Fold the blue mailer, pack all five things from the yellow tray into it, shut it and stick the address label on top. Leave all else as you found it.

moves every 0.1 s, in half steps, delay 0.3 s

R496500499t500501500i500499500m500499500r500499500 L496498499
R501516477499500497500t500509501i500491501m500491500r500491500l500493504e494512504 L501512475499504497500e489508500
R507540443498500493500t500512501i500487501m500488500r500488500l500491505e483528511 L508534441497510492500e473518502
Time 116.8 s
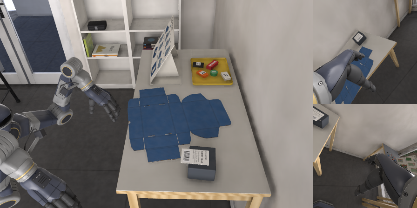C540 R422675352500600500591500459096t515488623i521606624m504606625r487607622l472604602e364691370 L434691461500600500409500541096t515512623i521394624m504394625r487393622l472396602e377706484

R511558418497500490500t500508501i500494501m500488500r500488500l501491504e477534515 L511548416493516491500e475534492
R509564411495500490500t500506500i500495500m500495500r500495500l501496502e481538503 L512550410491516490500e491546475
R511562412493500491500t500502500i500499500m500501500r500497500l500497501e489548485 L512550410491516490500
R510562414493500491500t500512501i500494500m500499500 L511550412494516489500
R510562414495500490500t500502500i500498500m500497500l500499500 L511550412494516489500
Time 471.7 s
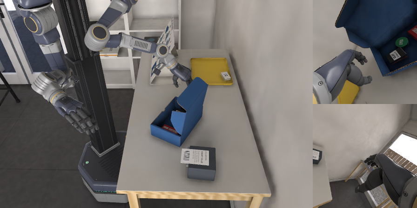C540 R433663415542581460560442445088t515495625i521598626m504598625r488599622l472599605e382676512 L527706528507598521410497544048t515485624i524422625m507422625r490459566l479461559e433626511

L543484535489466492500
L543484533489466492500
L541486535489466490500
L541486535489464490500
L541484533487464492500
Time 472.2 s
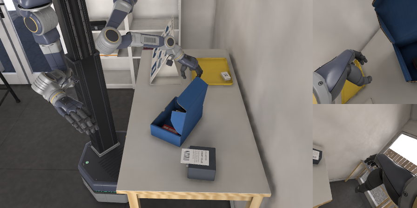C540 R433663415542581460560442445088t515495625i521598626m504598625r488599622l472599605e382676512 L539701542508599514402506518048t515485624i524422625m507422625r490459566l479461559e446627507

L541484533487466492500
L541484535489466490500
L541484533489466490500
L539486533489466492500
L539488535489464492500
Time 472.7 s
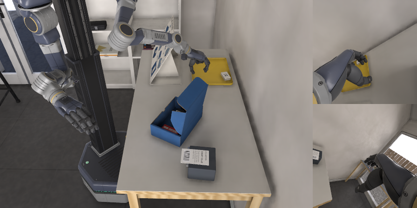C540 R433663415542581460560442445088t515495625i521598626m504598625r488599622l472599605e382676512 L550697550513599507402513484048t515485624i524422625m507422625r490459566l479461559e461621504

L539488537489464492500
L539492537487466492500
L536496538487466490500
L534498540489466490500
L534500540489466492500
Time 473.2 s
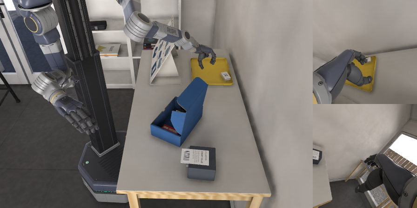C540 R433663415542581460560442445088t515495625i521598626m504598625r488599622l472599605e382676512 L562694559519598502414517451048t515485624i524422625m507422625r490459566l479461559e479610503

L534504542489464492500
L533506544489464492500
L534506542489466492500
L532506542489466492500
L532506542487466492500
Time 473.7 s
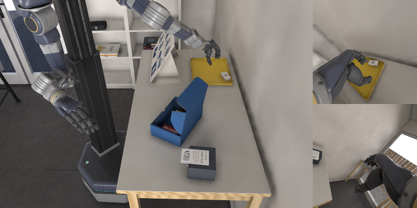C540 R433663415542581460560442445088t515495625i521598626m504598625r488599622l472599605e382676512 L572694569527596498437516424048t515485624i524422625m507422625r490459566l479461559e497602510

L532504542487466490500
L532504542489466490500
L532508542489464492500
L532508542489466492500
L532512538489466492500e535510544
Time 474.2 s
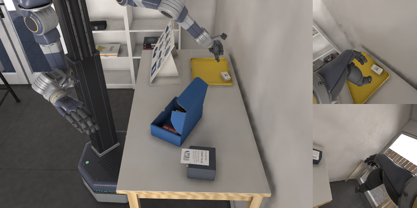C540 R434663415542581460560442445088t515495625i521598626m504598625r488599622l472599605e382676512 L582696581535594498466511407048t515485624i524422625m507422625r490459566l479461559e513597521

L528532525489468492500e529536535
L526554514491472494500e518564527
L524578502493476495500e505594519
L520586489493480495500e495602517
L510558489494488497500e494568513
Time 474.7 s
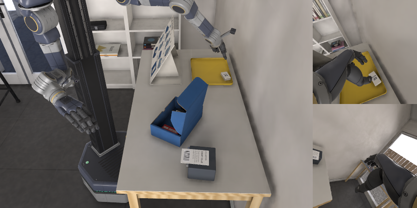C540 R434663415542581460560442445088t515495625i521598626m504598625r488599622l472599605e382676512 L592700591542591501498502400048t515485624i524422625m507422625r490459566l479461559e524599534

L501518496498496498500e497524506
hold
hold
hold
hold
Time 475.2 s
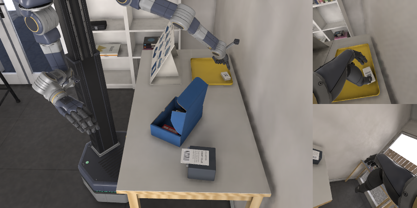C540 R434663415542582460560442445088t515495625i521598626m504598625r488599622l472599605e382676512 L596717590545589503514497401048t515485624i524422625m507422625r490459566l479461559e524618538

L498498500
hold
L496496499
hold
L498498500
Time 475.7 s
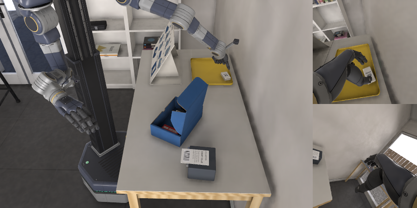C540 R434663415542581460560442445088t515495625i521598626m504598625r488599622l472599605e382676512 L596716590545589503513497401048t515485624i524422625m507422625r490459566l479461559e524618538

hold
Lt500508500i500492500m500492500
Lt500517500i500483500m500483500
Lt500518500i500483500m500482500
Li500489500
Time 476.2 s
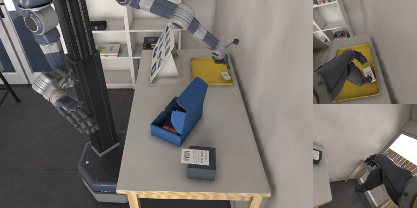C540 R434663415542581460560442445088t515495625i521598626m504598625r488599622l472599605e382676512 L596716589545589503513497401049t515485624i524421625m507421625r490459566l479461559e524618538

hold
hold
L498506502
L498520502502500500500e495528505
L500530502502498502500e491546509
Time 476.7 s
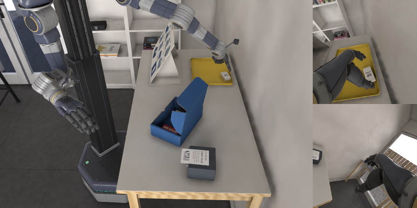C540 R434663415542581460560442445088t515495625i521598626m504598625r488599622l472599605e382676512 L596716589545589503513497401087t515504624i524402626m507402625r490459566l479461559e524618538

L500534500502498502500e486552510
L498534500502498502500
L498532500
L500530500
L498530502
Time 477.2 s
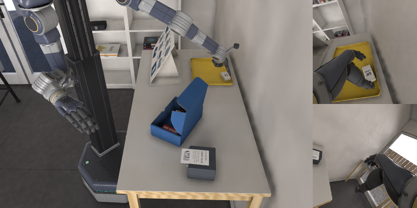C540 R434663415542581460560442445088t515495625i521598626m504598625r488599622l472599605e382676512 L596723590544590505514499401088t515505624i524402626m507402625r490459566l479461559e522626540

L498530502
L498530500
L498522500
hold
hold
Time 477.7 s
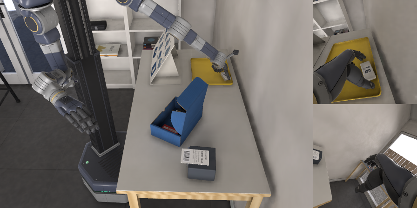C540 R434663415542581460560442445088t515495625i521598626m504598625r488599622l472599605e382676512 L596732590543590506515499401088t515505624i524402626m507402625r490459566l479461559e521635546

hold
L496498499
Lt500495500i500504500m500505500
hold
L498498502t500496500i500504500m500505500
Lt500496500i500503500m500505500
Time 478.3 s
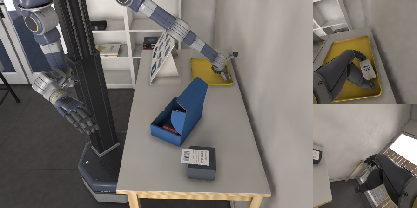C540 R434663415542581460560442445088t515495625i521598626m504598625r488599622l472599605e382676512 L596735590543590505515499401088t515505624i524402626m507402625r490459566l479461559e521638548

Lt500496500i500504500m500505500
Lt500496500m500505500
Lt500496500i500503500m500505500
Lt500496500i500504500m500505500
Lt500501500m499500500
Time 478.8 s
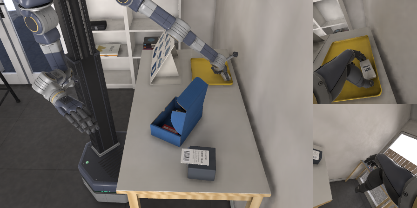C540 R434663415542581460560442445088t515495625i521598626m504598625r488599622l472599605e382676512 L596735590543590505515499401073t515497625i524408626m507410625r490459566l479461559e521638548

Li500504500m500499500
Lt500497500i500499500m500501500
Lt500489500i500502500m500505500r500500498l500500499
Lt501482499i500505500m500508499r500500497l500500497
Lt501482499i499508500m500509499
Lt501482499i499509500m500511499r500500497l501500497
Li499510500r500500497
Ll501499498
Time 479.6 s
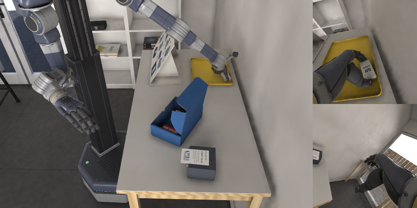C540 R434663415542581460560442445088t515495625i521598626m504598625r488599622l472599605e382676512 L596735590543590505515499401066t515494624i524412626m506413625r490459564l479461558e521638548

Lr500500497l500500498
hold
L498482502502500500500r500499497l500500498
L498454502
L496424501500504500500
